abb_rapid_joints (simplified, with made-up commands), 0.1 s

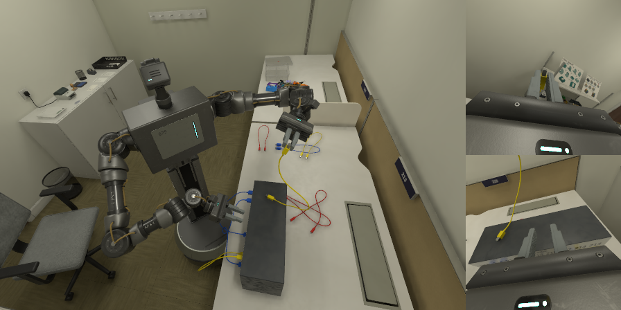R joints 57 23 -82 121 -9 -57 -111, 515 64 309, 66 65 -37, 71 -70 4, 29. L joints 83 66 -56 116 -23 5 -61, 574 228 665, 60 -80 4, -76 -55 33, 13. Torso joints 812. Base. Camera 924 -138 1127, -63 31 -71, 52 85 -9
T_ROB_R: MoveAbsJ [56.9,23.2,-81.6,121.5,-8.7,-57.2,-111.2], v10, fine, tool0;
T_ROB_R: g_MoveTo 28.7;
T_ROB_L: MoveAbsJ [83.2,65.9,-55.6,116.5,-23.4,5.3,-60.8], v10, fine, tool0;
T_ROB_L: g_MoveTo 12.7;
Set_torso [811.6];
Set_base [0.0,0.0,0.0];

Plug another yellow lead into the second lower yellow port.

T_ROB_R: MoveAbsJ [60.3,27.5,-78.3,119.8,-9.1,-49.9,-111.0], v400, fine, tool0;
T_ROB_L: MoveAbsJ [75.0,59.2,-58.1,112.3,-17.7,2.9,-62.0], v500, fine, tool0;
T_ROB_L: g_MoveTo 0.4;
